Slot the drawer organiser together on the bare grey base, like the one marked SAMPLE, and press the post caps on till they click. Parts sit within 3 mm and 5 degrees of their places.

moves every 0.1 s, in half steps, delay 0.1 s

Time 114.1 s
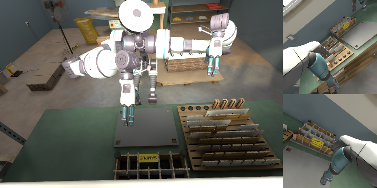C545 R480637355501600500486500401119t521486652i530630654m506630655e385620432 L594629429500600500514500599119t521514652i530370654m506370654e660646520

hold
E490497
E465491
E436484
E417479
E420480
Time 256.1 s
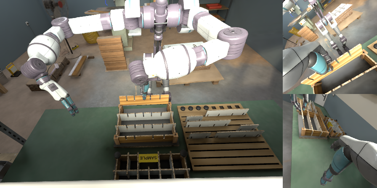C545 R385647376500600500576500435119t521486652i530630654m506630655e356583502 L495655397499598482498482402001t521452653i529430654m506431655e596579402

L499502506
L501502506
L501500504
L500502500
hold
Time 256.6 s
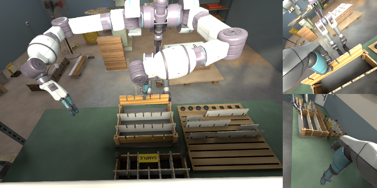C545 R385647376500600500576500435119t521486652i530630654m506630655e356583502 L495656398499598482498482402001t521452653i529430654m506431655e596579402

L500500498
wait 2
L500500500
hold
L502500498
L503502496
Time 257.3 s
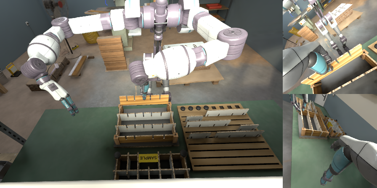C545 R385647376500600500576500435119t521486652i530630654m506630655e356583502 L495656397499598482498482402001t521452653i529430654m506431655e596579402

L505502497
hold
L502500500498500498500
hold
L500502502500500498500
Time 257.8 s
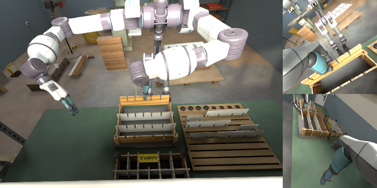C545 R385647376500600500576500435119t521486652i530630654m506630655e356583502 L496657397500598482498482402001t521452653i529430654m506431655e596579402

L500502502
L500500502500502498500e496492499
L500500502e496490499
hold
hold
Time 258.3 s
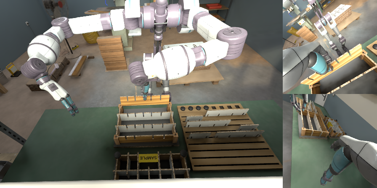C545 R385647376500600500576500435119t521486652i530630654m506630655e356583502 L496657397501598482497482402001t521452653i529430654m506431655e596578402

hold
L498500489512498500500
L497500481522498500500t500489496i500508497
L498504479526500501500
L499504482522500502500
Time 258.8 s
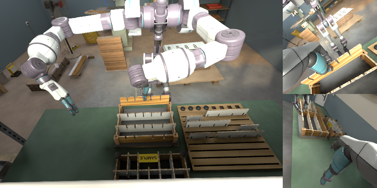C545 R385647376500600500576500435119t521486652i530630654m506630655e356583502 L496657396501600493497493400001t521452653i529430654m506431655e593583402

L502512488516500501500
L501518494510500500500e488516498
L498532498e490516498
L498542500e492522501
L500548500e493524503
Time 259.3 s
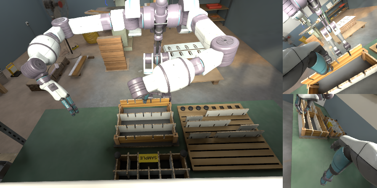C545 R385647376500600500576500435119t521486652i530630654m506630655e356583502 L495663394500600505497505400001t521452653i529430654m506431655e590590402

L500546500e494522501
L500538500e496520501
L500526500e498514502
L500514500
L502512502
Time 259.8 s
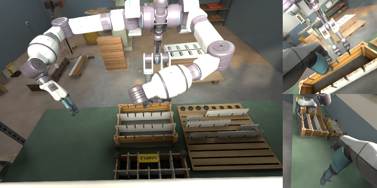C545 R385646376500600500576500435119t521486652i530630654m506630655e356583502 L495672393501600504497504400001t521452653i529430654m506431655e589594402

L500506500
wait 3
Lt500494499i500504499m500503499
Lt501500500i500501500m500501500
Lt500501500i500499500m500499500
hold
Lt500500499i500499500m500498500
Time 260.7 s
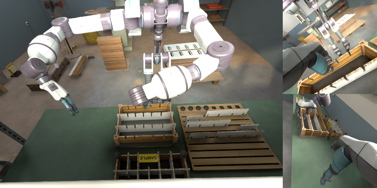C545 R385647376500600500576500435119t521486652i530630654m506630655e356583502 L495674394500600504497504400004t521454654i530430654m506430655e589595402

Lt500501500i500498500m500498500
Lt500505500i500495500m500495500
Lt500506500i500494500
Lt500504500i500496500
Li500499501
L500490500i500502501
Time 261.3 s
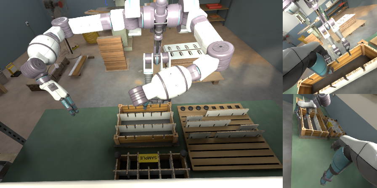C545 R385647376500600500576500435119t521486652i530630654m506630655e356583502 L495674394500600504497504400015t521460653i530423654m506425655e589595402

L500470500i500502500
L509446495500496500500e517470497
L524426490500490500500e535458500
L550432482500478500500e564462505
L576460473502458500500e598478518
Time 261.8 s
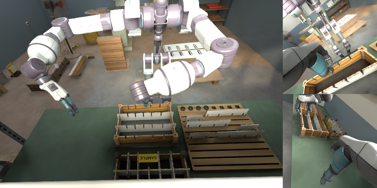C545 R385647376500600500576500435119t521486652i530630654m506630655e356583502 L498663393500600504501504400014t521460653i530425654m506425655e593589402

L589490467502444500500t500499500e619496527
L589496465502438500500e622498534
L585502468502436500500e619500541
L583500470500436500500e616498547
L581496470500438502500e612494555
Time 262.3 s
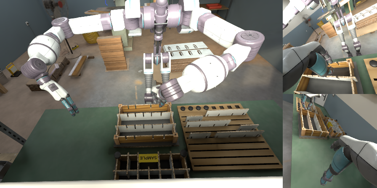C545 R386647376500600500576500435119t521486652i530630654m506630655e356583502 L521658383499600504554504416013t521459653i530425654m506425655e629585412

L582502472500438502500e604496557
L583498468500438500500e599492562
L585500468500438500500e592490563
L583502470500438502500e588488566
L580500472500438502500e579486567
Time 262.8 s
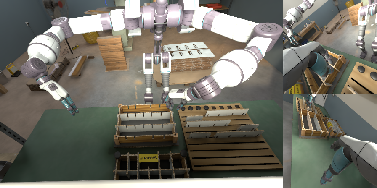C545 R385647376500600500576500435119t521486652i530630654m506630655e356583502 L543658375497600502592504461013t521459653i530425654m506425655e655583428

L581498470500438500500e573484568
L583500470500438500500e565482566
L583500470498438500500e559480565
L583498470498438500500e554476564
L580500472498438500500e546478559
